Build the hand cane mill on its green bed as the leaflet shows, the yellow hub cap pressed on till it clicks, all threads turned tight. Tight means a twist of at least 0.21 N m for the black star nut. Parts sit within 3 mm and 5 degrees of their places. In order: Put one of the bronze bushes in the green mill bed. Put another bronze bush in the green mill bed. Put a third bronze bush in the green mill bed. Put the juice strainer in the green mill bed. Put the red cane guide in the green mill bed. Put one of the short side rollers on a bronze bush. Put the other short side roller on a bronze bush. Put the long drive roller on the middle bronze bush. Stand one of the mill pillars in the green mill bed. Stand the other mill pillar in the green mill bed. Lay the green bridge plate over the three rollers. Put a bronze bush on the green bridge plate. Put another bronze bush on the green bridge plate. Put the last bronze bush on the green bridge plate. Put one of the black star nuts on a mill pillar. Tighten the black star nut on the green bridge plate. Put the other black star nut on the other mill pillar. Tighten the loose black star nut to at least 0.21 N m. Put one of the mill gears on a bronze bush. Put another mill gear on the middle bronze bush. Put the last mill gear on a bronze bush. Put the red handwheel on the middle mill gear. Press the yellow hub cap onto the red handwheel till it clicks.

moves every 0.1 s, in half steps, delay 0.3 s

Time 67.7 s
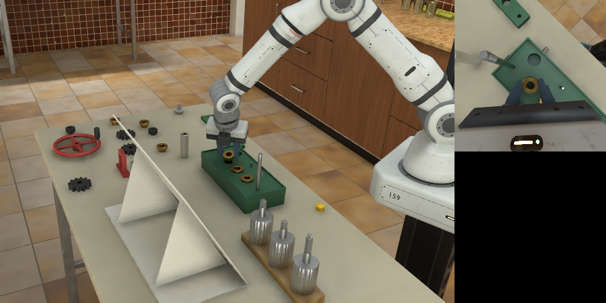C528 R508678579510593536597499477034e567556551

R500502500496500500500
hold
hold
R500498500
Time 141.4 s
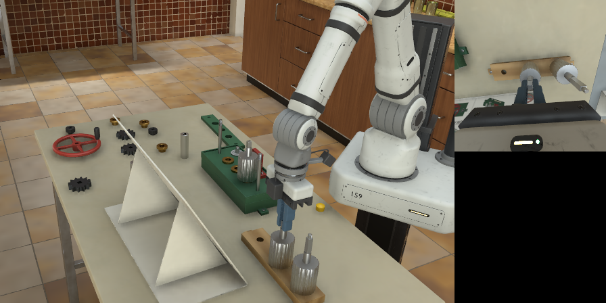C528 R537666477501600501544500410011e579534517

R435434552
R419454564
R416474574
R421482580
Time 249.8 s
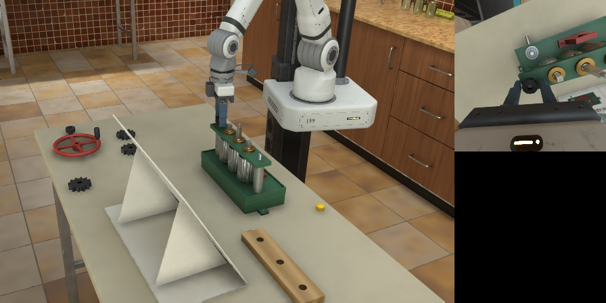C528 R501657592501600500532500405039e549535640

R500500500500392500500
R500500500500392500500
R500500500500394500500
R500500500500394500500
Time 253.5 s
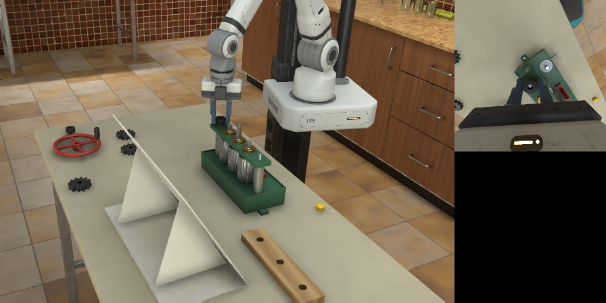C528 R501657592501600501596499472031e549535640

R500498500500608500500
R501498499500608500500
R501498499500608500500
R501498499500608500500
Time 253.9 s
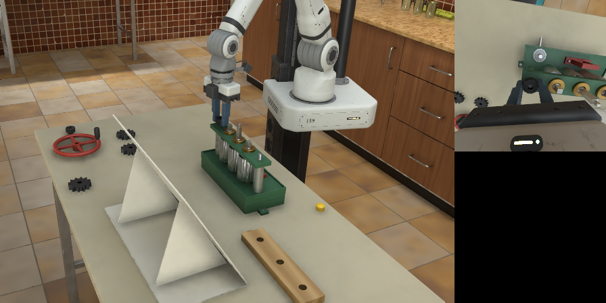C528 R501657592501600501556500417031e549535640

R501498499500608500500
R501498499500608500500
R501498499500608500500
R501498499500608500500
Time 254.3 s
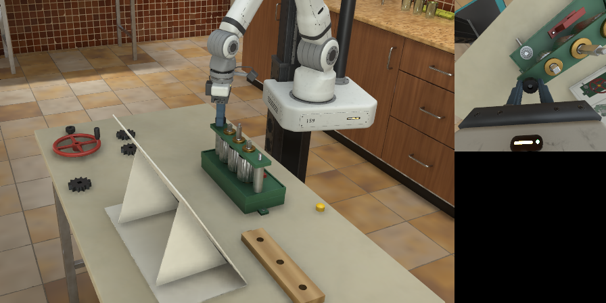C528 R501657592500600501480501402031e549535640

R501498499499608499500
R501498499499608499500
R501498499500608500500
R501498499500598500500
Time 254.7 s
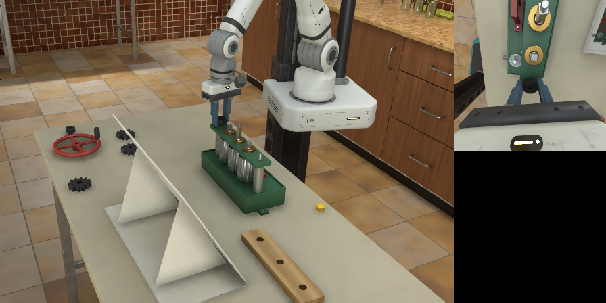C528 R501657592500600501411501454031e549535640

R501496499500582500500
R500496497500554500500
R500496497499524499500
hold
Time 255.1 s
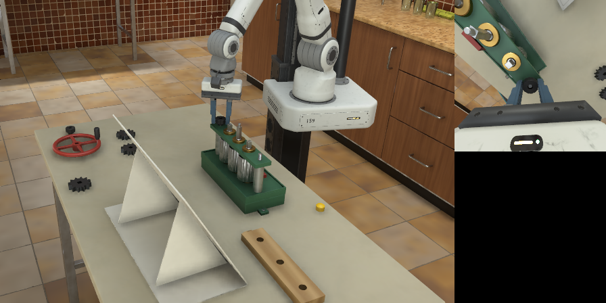C528 R501657592500600501402500519031e549535640

R500496497500502500500
R500496497500500500500
hold
R500496497500498500510
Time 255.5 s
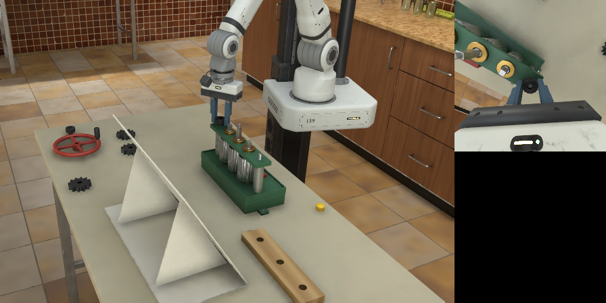C528 R501657592501600501410500543031e549535640

R500496497500498500508
hold
R500498500
hold
hold
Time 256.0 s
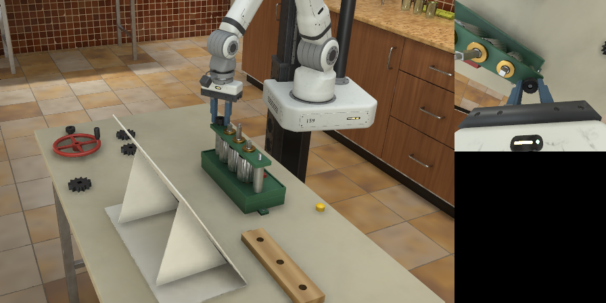C528 R501657592501600501410500543033e549535640

R500500500500486500500
R500500500500460500500
R500500500500432500500
R500500500499410499500
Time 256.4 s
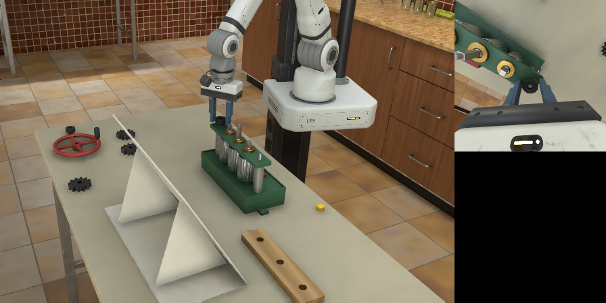C528 R501657592501600501409500543039e549535640

R500500500499398499500
R500500500500394500500
R500498500500392500500
R500498500500392500500
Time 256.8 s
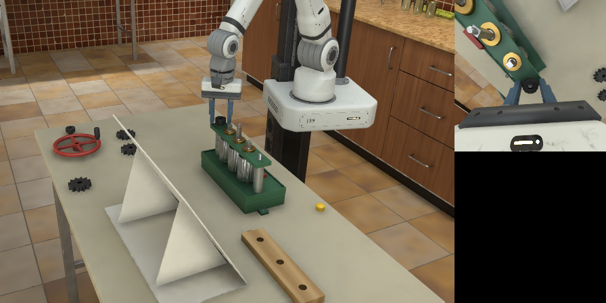C528 R501657592501600501400501499039e549535640

R500500500500392500500
R501500501500392500500
R500500500500392500500
R500500500499392499500
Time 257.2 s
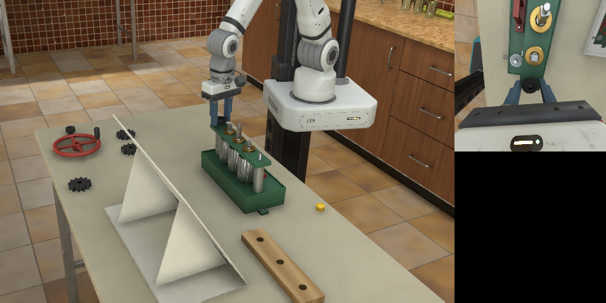C528 R501657592501600501438501422039e549535640

R500500500499392499500
R500500500500392500500
R500498500500392500500
R500498500500392500500
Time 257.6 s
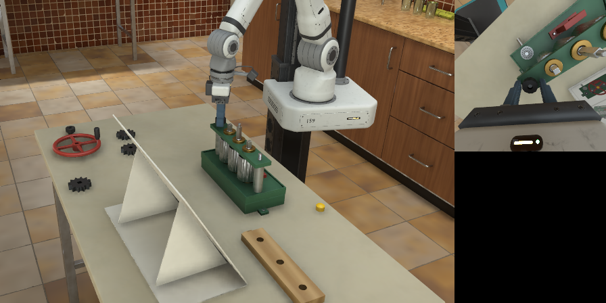C528 R501657592501600501503501400039e549535640

R500500500500392500500
R500500500500392500500
R500500500500394500500
R500500500500394500500
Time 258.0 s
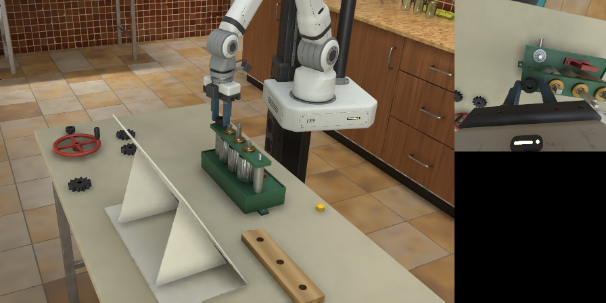C528 R501657592501600501573500432039e549535640

R500500500500392500500
R500500500500392500500
R500500500500392500500
R500500500500392500500
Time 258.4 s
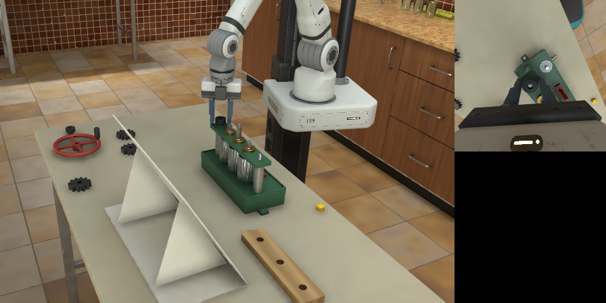C528 R501657592501600501600499504039e549535640

R500500500499392499500
R500500500499392499500
R500500500499402501500
R500498500499418501500
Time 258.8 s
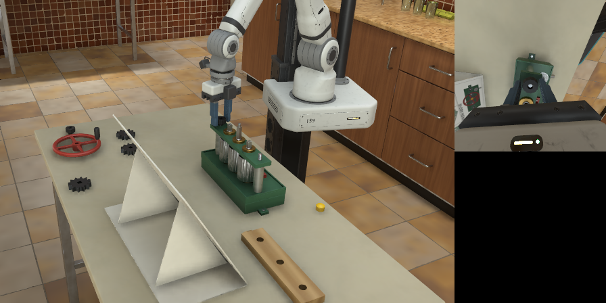C528 R501657592501600501567499574039e549535640

R500498500500446500500
R500500500500476500500
R500500500500494500500
hold
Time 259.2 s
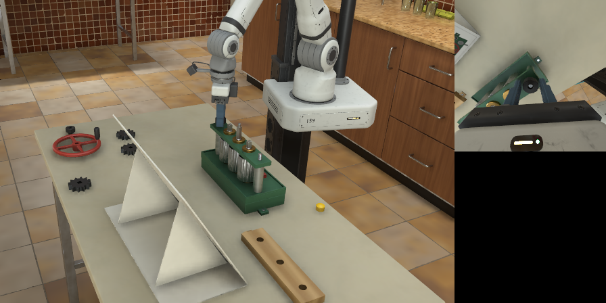C528 R501657591501600501503499600039e549535640

hold
R500500500500500500461
hold
hold
hold
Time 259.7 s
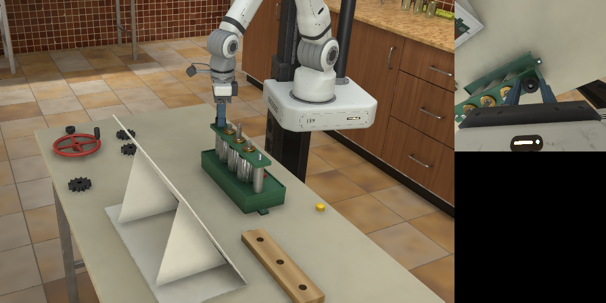C528 R501657592501600501492499600039e549535640

hold
hold
R500500500500514500500
R500500500500540500500
R500500500500568500500
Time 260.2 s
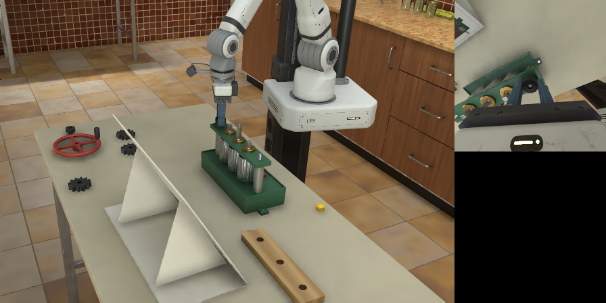C528 R501657592501600501492499600030e549535640

R500500500500590500500
R500500500500602500500
R500500500500608500500
R500500500500608500500
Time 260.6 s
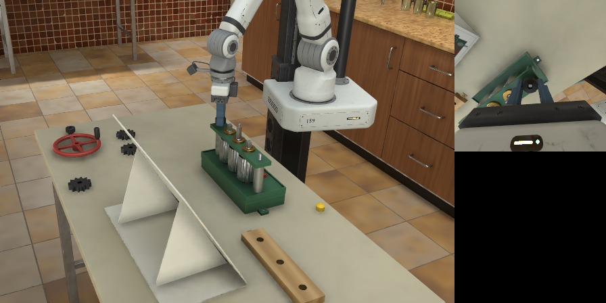C528 R501657592501600501519499598030e549535640

R500500500500608500500
R500500500500608500500
R500500500500608500500
R500500500500608500500
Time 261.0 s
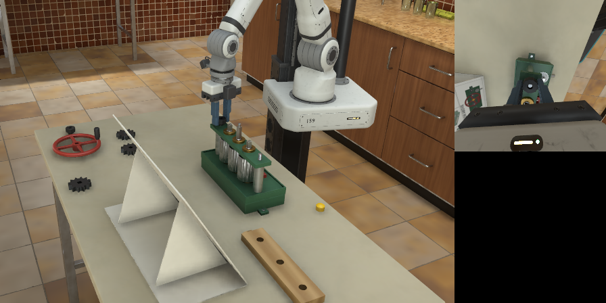C528 R501657592501600500582499557030e549535640

R500500500500608500500
R500500500500608500500
R500498500501608499500
R500498500501608499500
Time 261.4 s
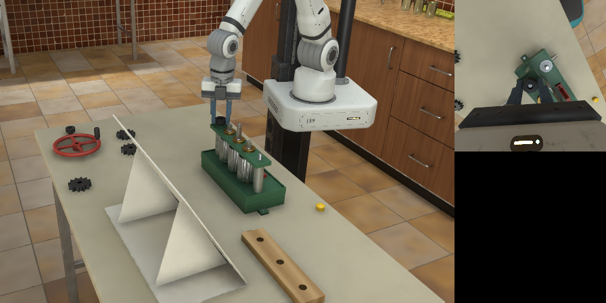C528 R501657592501600500596499472030e549535640

R500498500500608500500
R501498499500608500500
R501498499500608500500
R501498499500608500500
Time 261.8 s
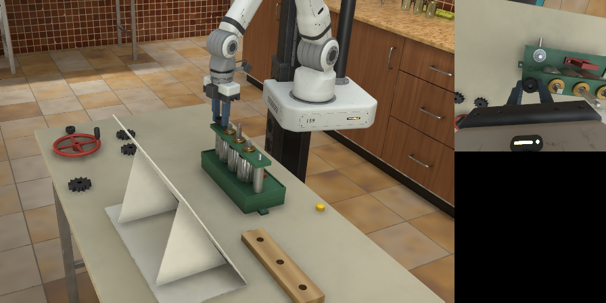C528 R501657592501600501556500417030e549535640

R501498499500608500500
R501498499500608500500
R501498499501608499500
R501498499501608499500
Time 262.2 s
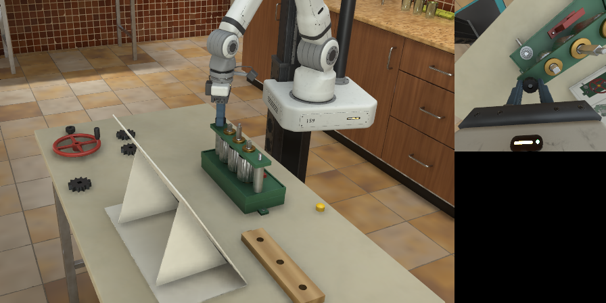C528 R501657592501600500480500402030e549535640

R501498499500608500500
R501498499500608500500
R501498499500608500500
R501498499500598500500
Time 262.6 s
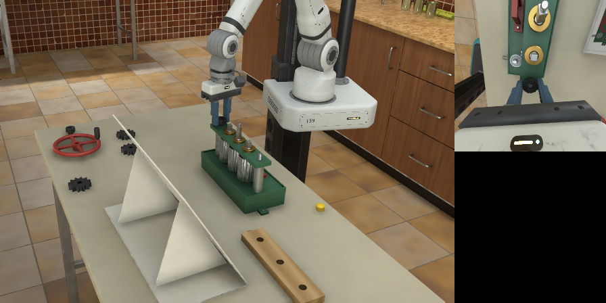C528 R501657592501600501416501445030e549535640

R501498499500580500500
R501498499500554500500
R501498499500526500500
hold
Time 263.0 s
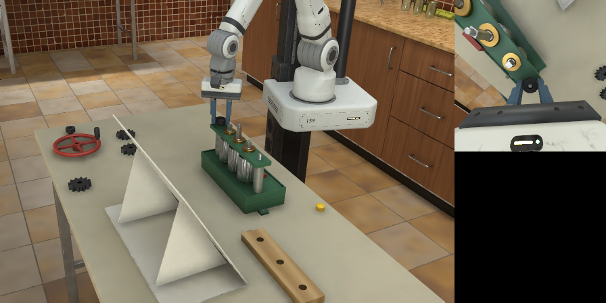C528 R501657592501600500402501519030e549535640

hold
R501498499500500500510
R501498499500500500508
hold
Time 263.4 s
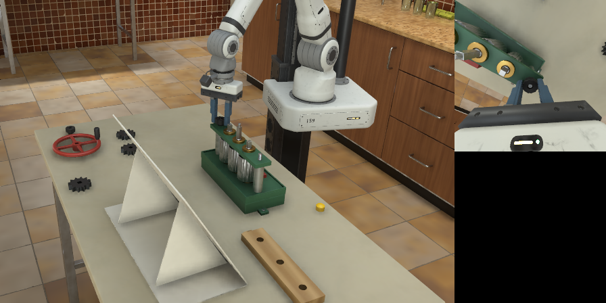C528 R501657592501600500410501543030e549535640

R500498500
R499500501500494500500
R500500500500472500500
R500500500500446500500
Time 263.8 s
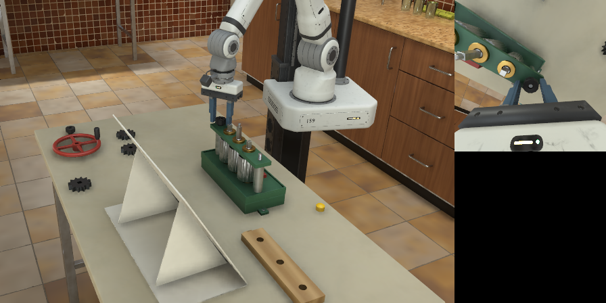C528 R501657592501600500410501543038e549535640

R500500500500420500500
R500500500500402500500
R500500500500394500500
R500498500500392500500
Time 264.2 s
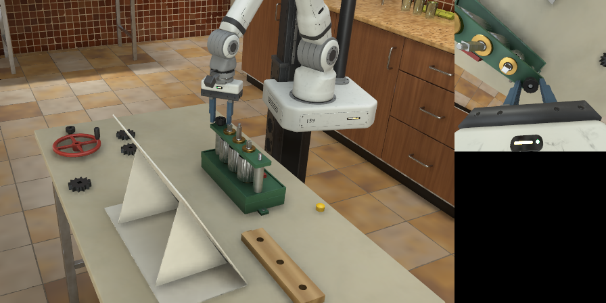C528 R501657592501600500403501524038e549535640

R500498500500392500500
R500500500500392500500
R500500500500392500500
R500500500500394500500
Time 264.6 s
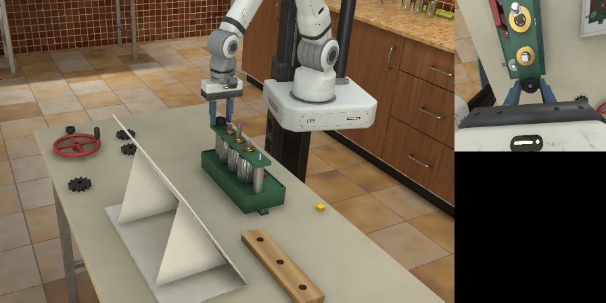C528 R501657592501600501413501451038e549535640

R500500500500394500500
R500500500500392500500
R500500500500392500500
R500500500500392500500
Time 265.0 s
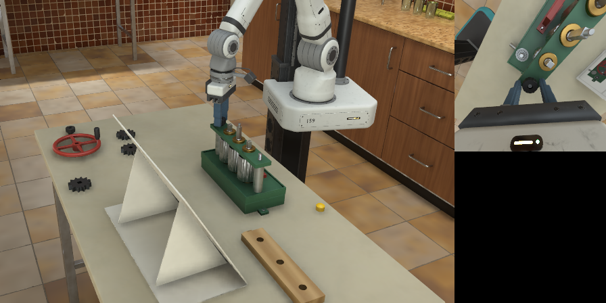C528 R501657592501600501473501404038e549535640

R500500500500392500500
R500500500500392500500
R500498500500392500500
R500498500500392500500
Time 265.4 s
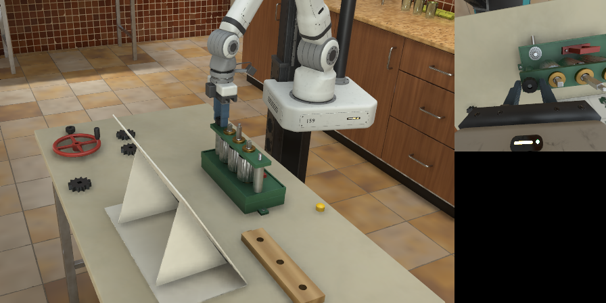C528 R501657592501600500550500413038e549535640

R500500500500392500500
R500500500500392500500
R500500500500392500500
R500500500500392500500
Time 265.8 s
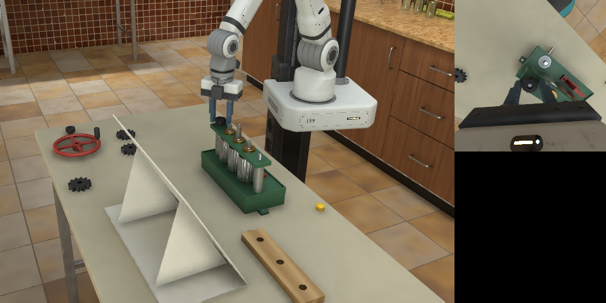C528 R501657591501600500597499475038e549535640

R500500500500392500500
R500500500500394500500
R500500500500394500500
R500500500500394500500
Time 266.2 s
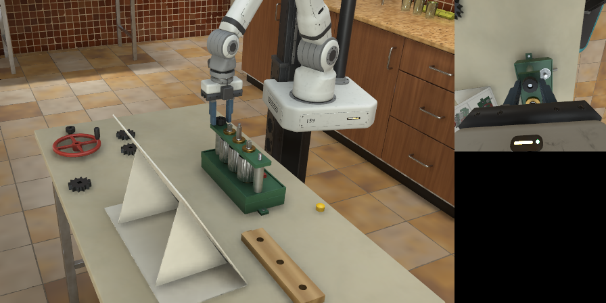C528 R501657591501600501586499551038e549535640

R500500500499410501500
R501500501499430501500
R501498501500460500500
hold
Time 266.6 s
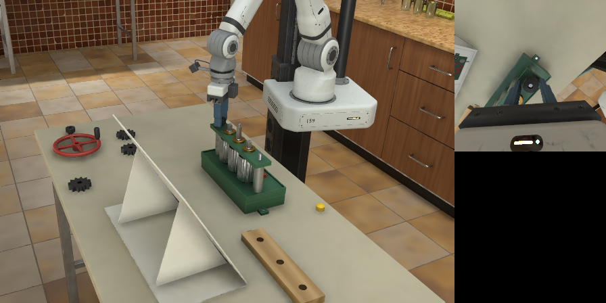C528 R501657591501600501524499597038e549535640

hold
hold
R499500501500500500462
hold
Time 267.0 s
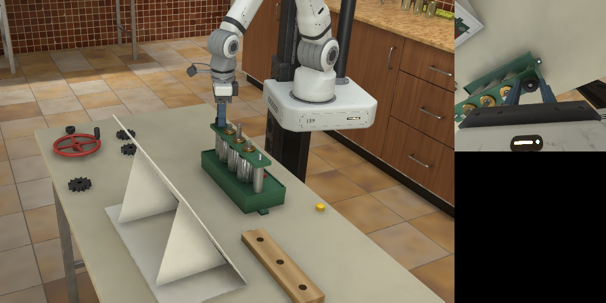C528 R501657592501600501491499600038e549535640

hold
hold
hold
hold
R500500500500516500500
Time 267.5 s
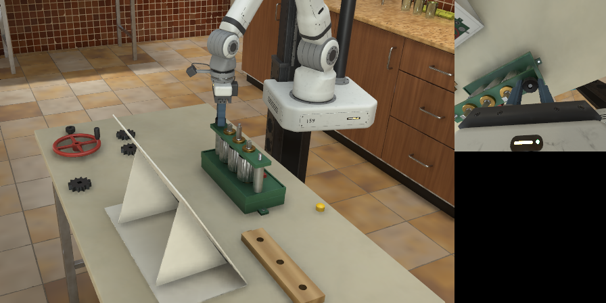C528 R501657592501600501491499600031e549535640

R500500500500542500500
R500500500500570500500
R500500500500594500500
R500500500500606500500
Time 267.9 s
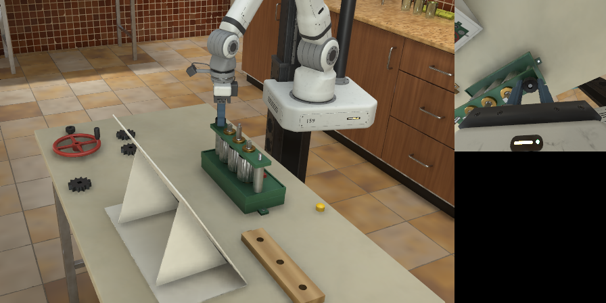C528 R501657592501600501500499600030e549535640

R500500500500612500500
R500500500500612500500
R500500500500612500500
R500500500500612500500
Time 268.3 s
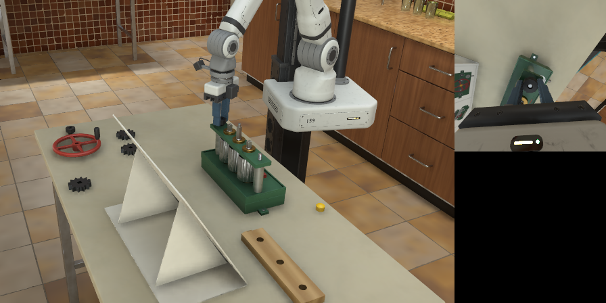C528 R501657592501600501564499577030e549535640

R500500500500614500500
R500498500500614500500
R500498500500612500500
R500498500500612500500
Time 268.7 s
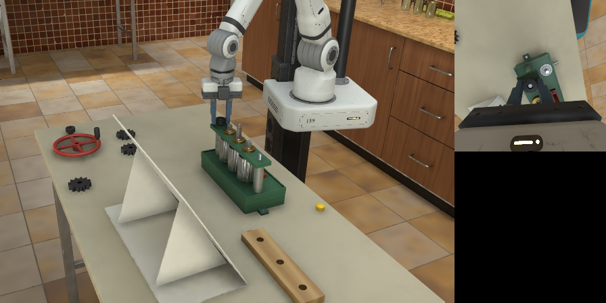C528 R501657592501600501600499505030e549535640

R500498500500612500500
R500498500500612500500
R500498500500612500500
R501498499500612500500
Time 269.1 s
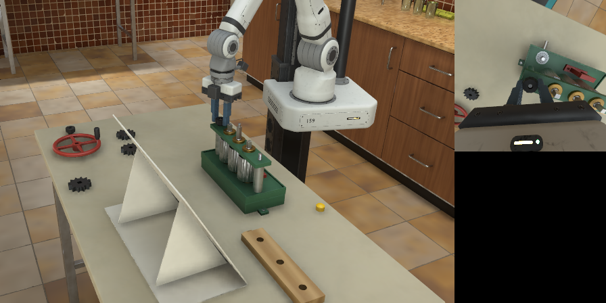C528 R501657592501600500571500430030e549535640

R501498499500614500500
R501498499500614500500
R501498499500612500500
R501498499500612500500
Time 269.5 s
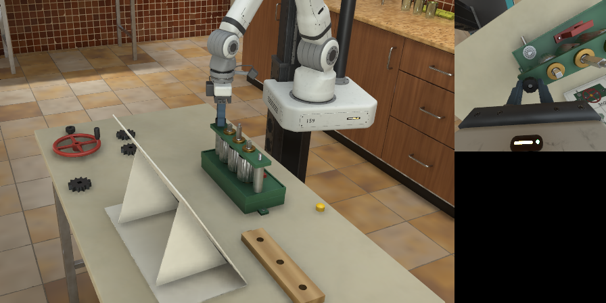C528 R501657592501600501497501400030e549535640

R501498499500612500500
R501498499500612500500
R501498499500612500500
R501498499500604500500
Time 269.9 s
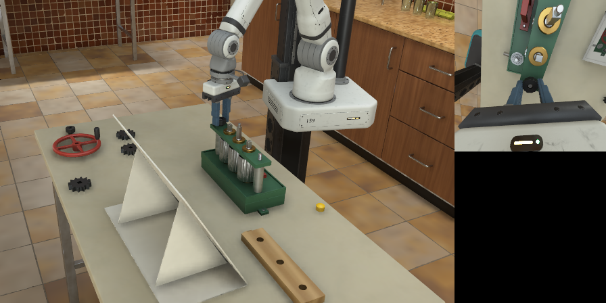C528 R501657592501600501424501435030e549535640

R501498499500586500500
R501498499500558500500
R500498500500530500500
hold
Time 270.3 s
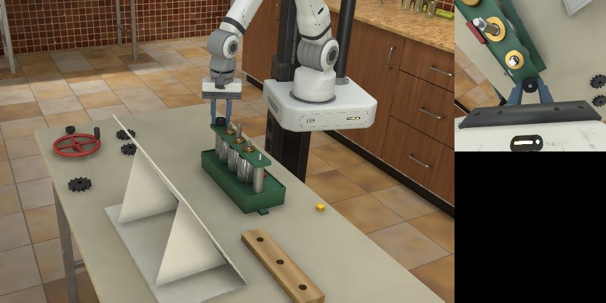C528 R501657592501600501400501505030e549535640

hold
R500498500500520500500
R500498500500536500500
R500498500500530500500
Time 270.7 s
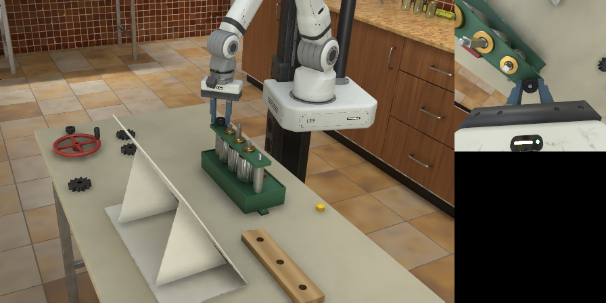C528 R501657592501600501403500524031e549535640

hold
hold
hold
R501498501500520500500
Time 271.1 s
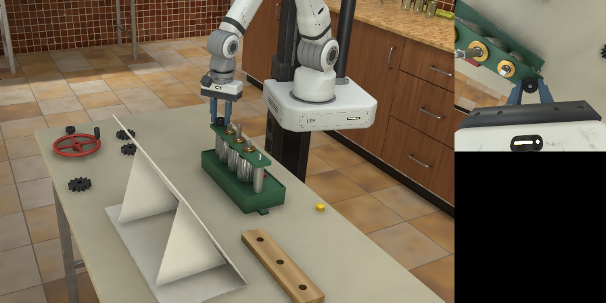C528 R501657592501600501409500541031e549535640

R501498501500536500500
R500498500500528500500
hold
hold
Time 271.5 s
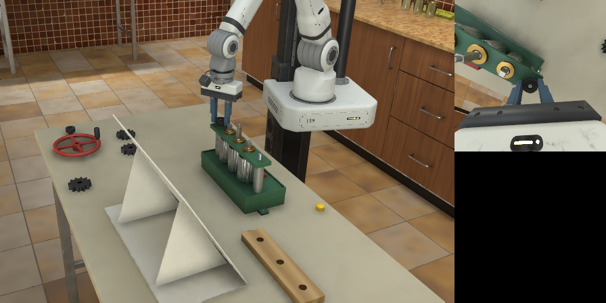C528 R501657592501600501413500549031e549535640

R501498499500502500510
R501498499500502500509
hold
R500500500
hold
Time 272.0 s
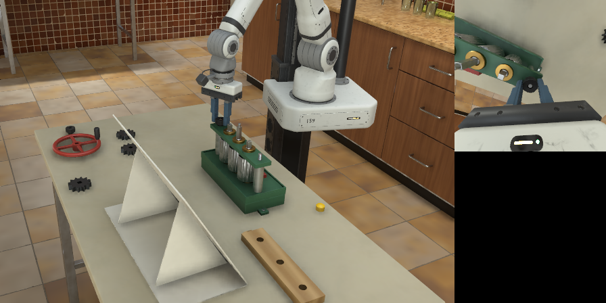C528 R501657592501600501417500555030e549535640

hold
hold
R499482501500500500509
R494464500500498500500
R476450500501486499500
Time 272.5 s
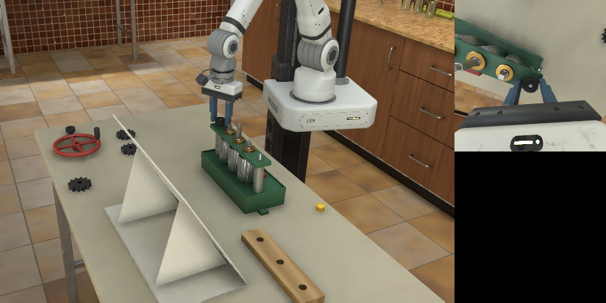C528 R501657592501600501417500556039e549535640

R453452499503472497500
R425472498506458497500
R408494497507448496500
R398516498509444498500
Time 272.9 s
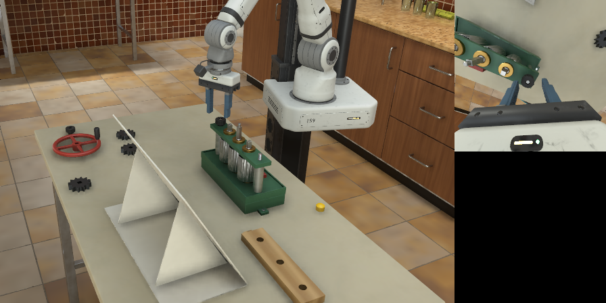C528 R497649592501600502414500550048e550534642

R398530498507442499500
R401538498506442500500
R400542500507444502500
R398546498508444503500
